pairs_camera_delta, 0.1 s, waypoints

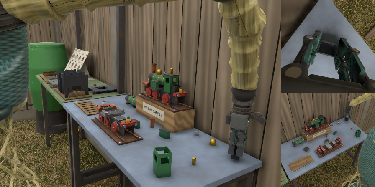R 368 210 942, -1 96 26, -52 22 -83, 39. Base. Camera 484, 2 -97 -26

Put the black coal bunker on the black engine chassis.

position x=-20 y=-20 z=+3 rotation rx=+0.1 ry=-0.1 rz=+0.5 grip=-10 | base forward=+0 left=+0 turn_left=+0.0
